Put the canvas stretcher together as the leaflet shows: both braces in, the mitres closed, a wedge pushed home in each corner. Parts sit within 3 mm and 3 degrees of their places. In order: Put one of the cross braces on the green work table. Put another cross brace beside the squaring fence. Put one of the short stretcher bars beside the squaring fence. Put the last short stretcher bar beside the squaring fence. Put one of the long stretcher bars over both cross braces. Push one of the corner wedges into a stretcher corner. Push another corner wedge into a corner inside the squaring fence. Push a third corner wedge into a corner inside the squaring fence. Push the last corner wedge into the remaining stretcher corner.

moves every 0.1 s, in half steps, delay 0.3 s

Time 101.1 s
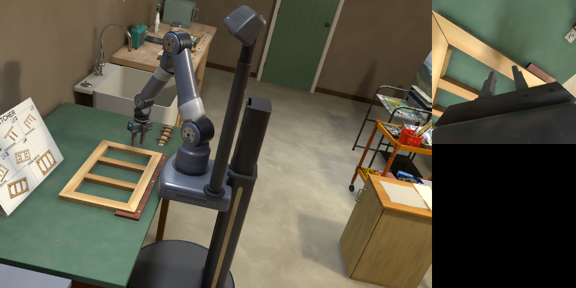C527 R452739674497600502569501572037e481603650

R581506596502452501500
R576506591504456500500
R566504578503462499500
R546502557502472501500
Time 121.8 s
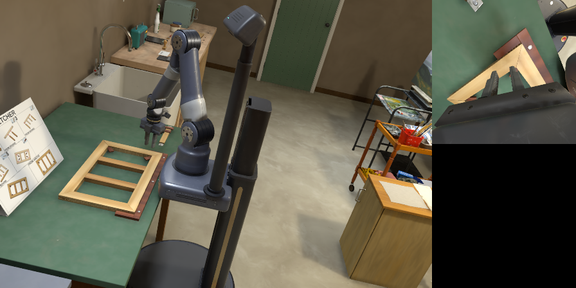C527 R466737674499600499593500464027e489599649

R535508614504406500500
R535508611504406500500
R535508611506406501500
R535508611505408503500
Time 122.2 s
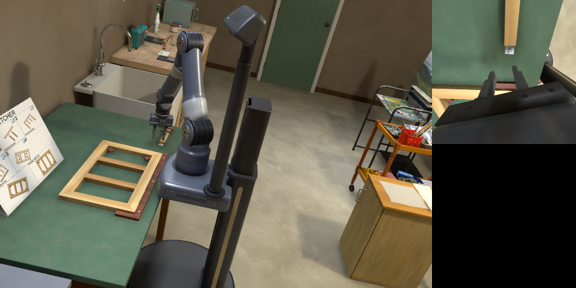C527 R474738701498600502592501539037e494605665

R532506604503412502500
R530506599503414502500
R525504584503428502500
R518502557502450501500
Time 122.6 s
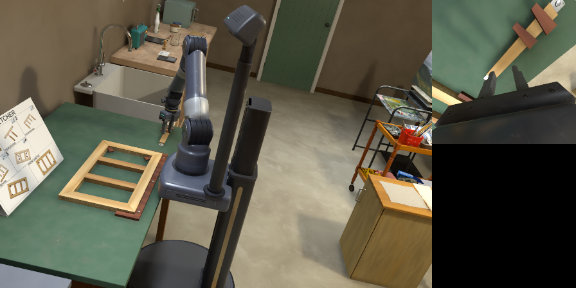C527 R482740724495600502547501588037e499611677

R509500528502472501500
R505500512
hold
hold
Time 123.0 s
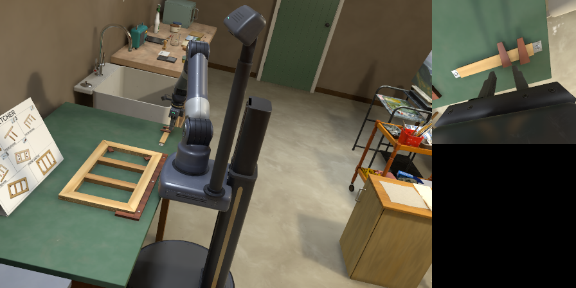C527 R486741738493600500510500599037e502616684

hold
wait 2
R498498496
hold
hold
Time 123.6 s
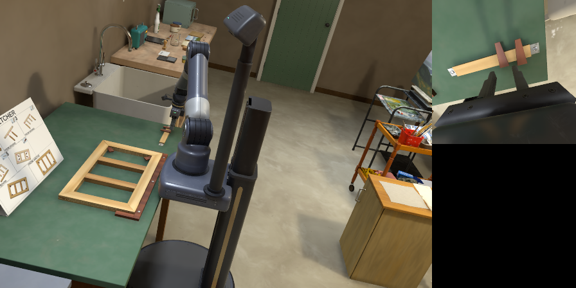C527 R486741738493600501508500600037e502617685

hold
R500508500500500500494
R501518503
R500526504
R499528502
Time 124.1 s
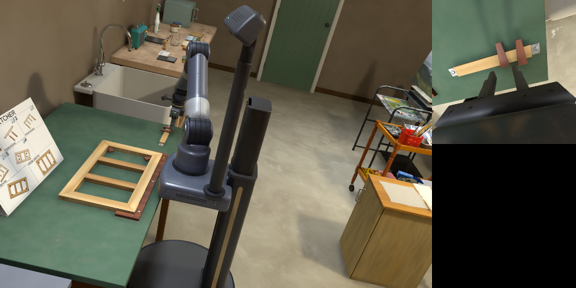C527 R486742738493600501508500600036e502617685

R500524500
R500516500
R500506500
R499502497500500500469
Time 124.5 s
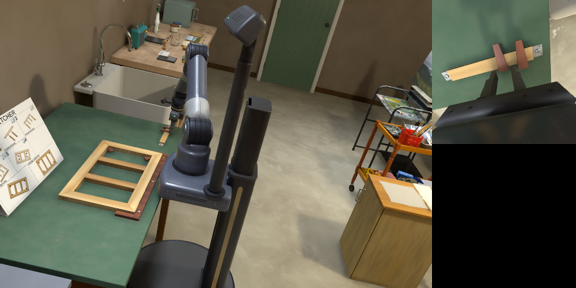C527 R485747739493600501508500600031e501621688

hold
hold
hold
R501496498
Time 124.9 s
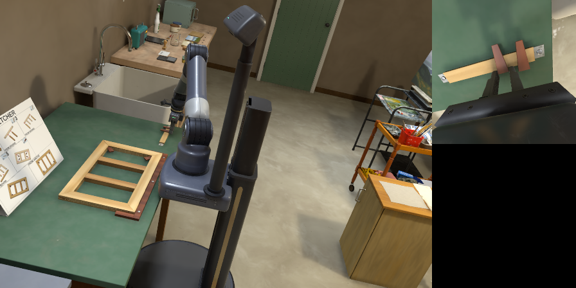C527 R485748739493600501508500600023e501622689

R501486498
R499474497
R496460486
R491456472
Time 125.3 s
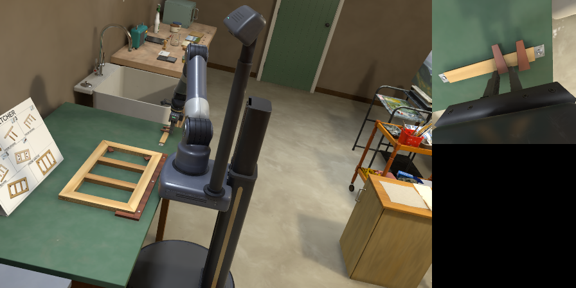C527 R485747739493600501508500600022e501621688

R483468442499500497500
R474484410
R466496392
R464500384499500497500
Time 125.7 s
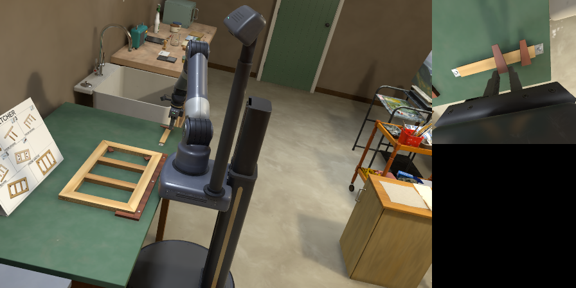C527 R484740735493600501508500600022e501616684

R463500381
R464500379499498497500
R466500380499486497500
R466500380498470499500
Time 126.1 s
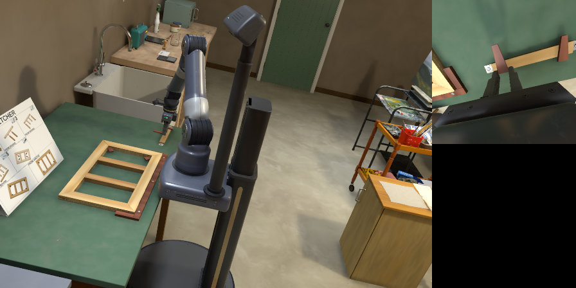C527 R476739708496600501508500600022e496607669

R469500380498450499500
R473500380498436499500
R473500380498428499500
R472500382500424500500
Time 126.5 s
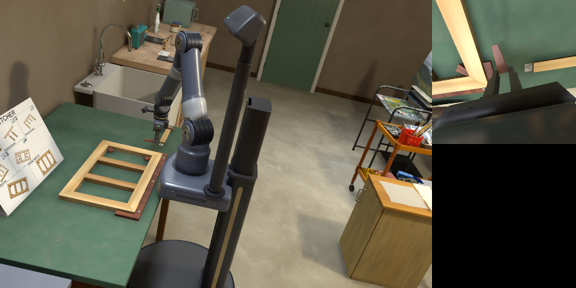C527 R469739682497600500487500599022e490602657

R471500379500422500500
R470500378500422500500
R470500381499424497500
R471500379501424498500
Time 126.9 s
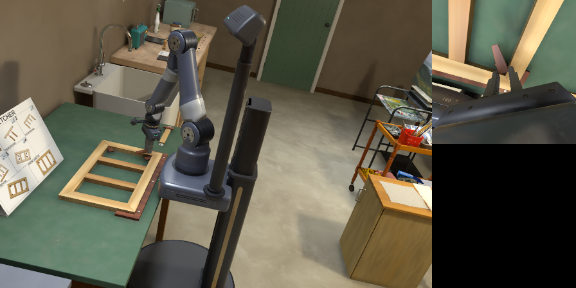C527 R463739655499600500436499577022e484599643

R470500378500422500500
R468500377499422502500
R468500381498424499500
R469500380498424499500
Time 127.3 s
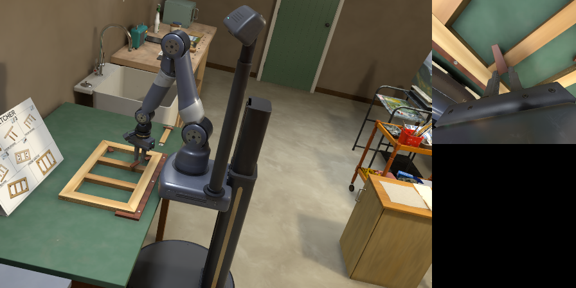C527 R457739629500600501405500531022e479599626

R469500380500424500500
R469500380500424500500
R472508393500432500500
R476520410499442502500
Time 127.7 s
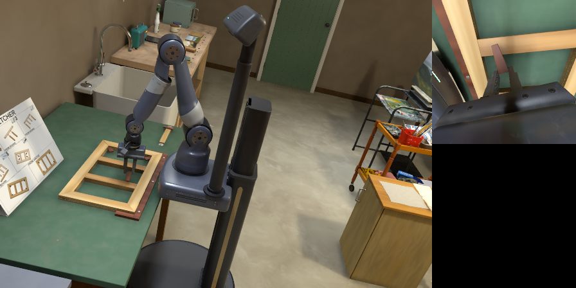C527 R450740603500600502403500475022e477601610

R485536443497464501500
R491548472498484499500
R498544487500494500500
R503530490
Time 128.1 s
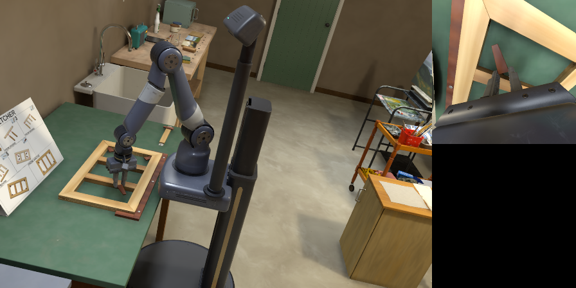C527 R446743585498600502420500440022e475604600

R508516491
R509506493
hold
R502504501
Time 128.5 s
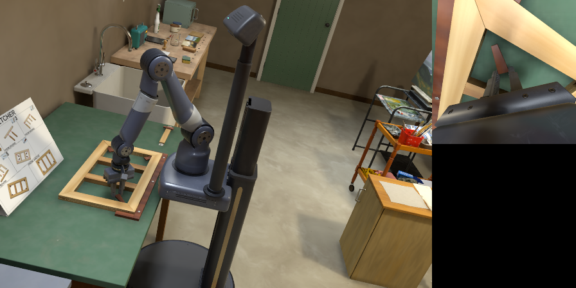C527 R446751581498600502423500436022e468610593

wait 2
R504498498
R507490492
R506488490500498500500
R507492492
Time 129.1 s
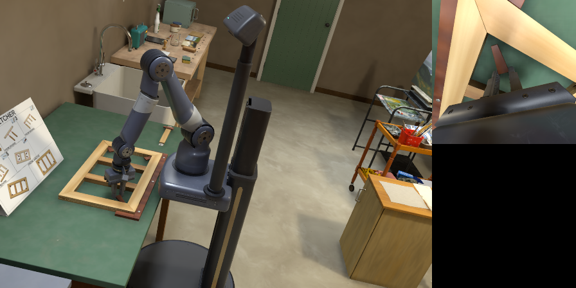C527 R447751581499600502423500436022e468610592

R505496496
hold
hold
hold
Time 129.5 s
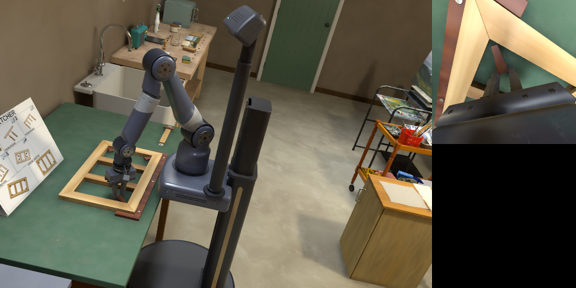C527 R448749579499600502423500436022e470609592

hold
R501500503
R501500505
hold
R501498503
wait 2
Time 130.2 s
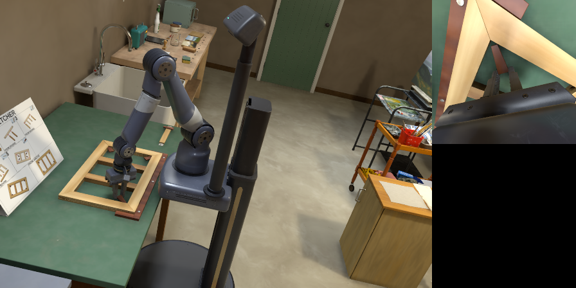C527 R449749579499600502423500436022e470609592

R503498499
R505498496
R509500493
R511500493
R513498489
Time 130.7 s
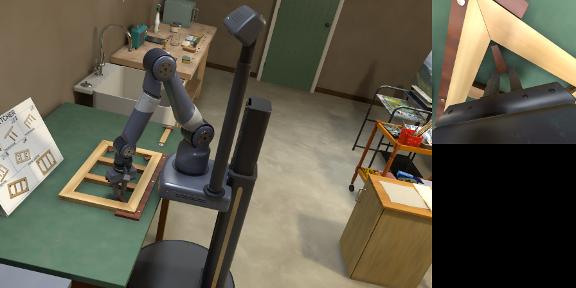C527 R449749579499600502423500436022e470609592

R515498486
R514500485
R511500485
R508498491
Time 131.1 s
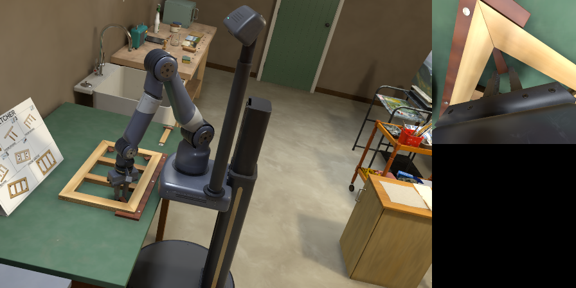C527 R452749576499600502423500436022e472609590

R506498494
hold
R502500501
hold
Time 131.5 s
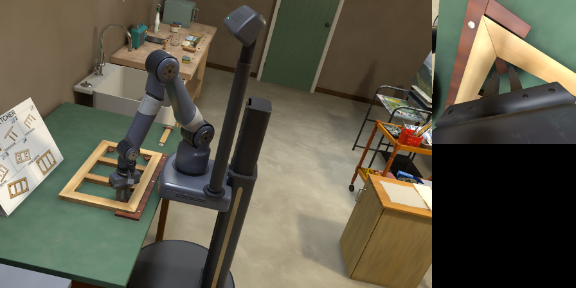C527 R453749573499600502423500436022e474609588

hold
R502498501500500500510
R502498501500500500505
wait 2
R499498502
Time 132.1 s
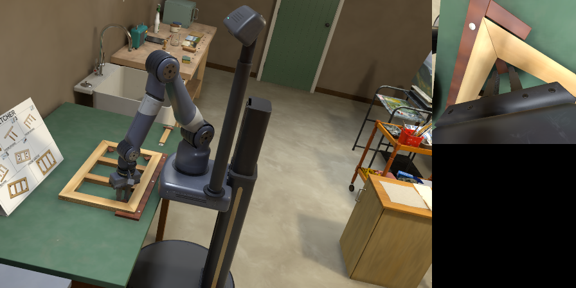C527 R453749573499600502423500436027e474609588

R497488505
R495476509
R495460513
R495452513
R497458512500502500500
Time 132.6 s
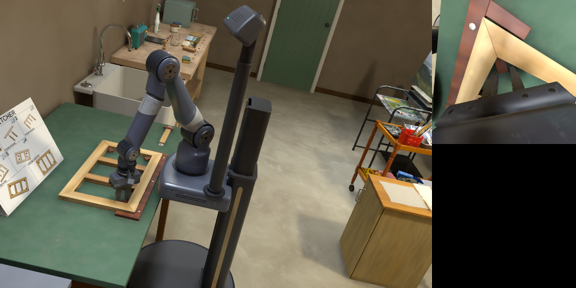C527 R453748573499600502423500436027e474608589

R502470517500506500500
R506480541498518499500
R510486571498530499500
R513492600498544499500
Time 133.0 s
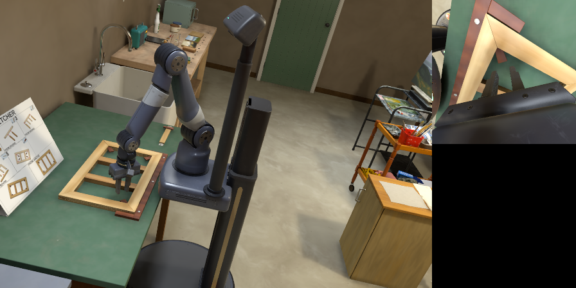C527 R452739576499600502423500437027e481602597

R516500619498552499510
R518504627498556499500
R518506627500556500500
R517506626500556500500
